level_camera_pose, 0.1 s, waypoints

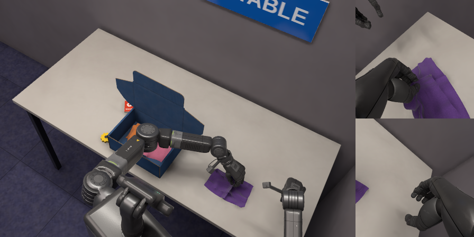R 494 1321 601, 3 100 6, 50 -7 86, 40, tips 14 19 124, 21 74 126, 4 74 125, -13 74 122, -27 77 110. L 308 1445 706, 1 100 -1, -85 2 53, 0, tips 17 -48 121, 19 -59 126, 3 -52 123, -13 -51 122, -27 -53 109. Base. Camera 2297, 3 81 59, 100 -4 0
R624830400503600506550493586040t500500500i500500500m500500500r500500500l500500500 L577861427501600499415502553000t500500500i500500500m500500500r500500500l500500500 B500500500

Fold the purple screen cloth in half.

Ri500499500l500499500 L577861427501600499415502552000t503474485i501523490m501505497
